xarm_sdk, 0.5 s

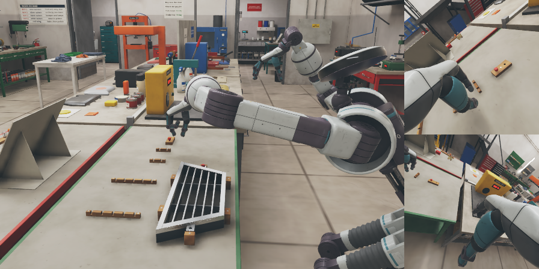R 582 -444 1196, 0 0 -100, 100 0 0, 119, tips 21 -14 152, 30 130 154, 6 130 155. L 871 62 984, -2 0 -100, -98 -18 2, 10, tips 21 -37 154, 24 -80 155, 9 -54 93. Base. Camera 109 1454 1489, 40 -86 -31, -91 -42 0
right.set_servo_cartesian([582.1, -444.3, 1196.0, -180.0, 0.1, 90.0])
right.set_gripper_position(850)
right.move_thumb(21.3, -13.6, 151.9)
right.move_index(29.9, 129.6, 153.6)
right.move_middle(5.8, 130.3, 154.5)
left.set_servo_cartesian([870.7, 61.9, 984.3, 178.9, 0.1, -79.7])
left.set_gripper_position(72)
left.move_thumb(21.4, -36.5, 153.8)
left.move_index(23.5, -79.6, 155.1)
left.move_middle(8.8, -54.4, 92.5)
base.move(0.0, 0.0, 0.0)

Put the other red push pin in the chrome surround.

right.set_servo_cartesian([582.2, -444.5, 1195.7, -180.0, 0.0, 90.0])
right.move_thumb(21.2, -13.5, 151.9)
right.move_index(30.0, 129.5, 153.6)
left.set_servo_cartesian([959.4, -20.6, 977.0, 179.5, 0.2, -71.6])
left.move_thumb(21.5, -37.3, 153.5)
left.move_index(23.0, -80.3, 154.4)
left.move_middle(8.7, -54.6, 92.0)
base.move(0.0, -0.2, 0.0)
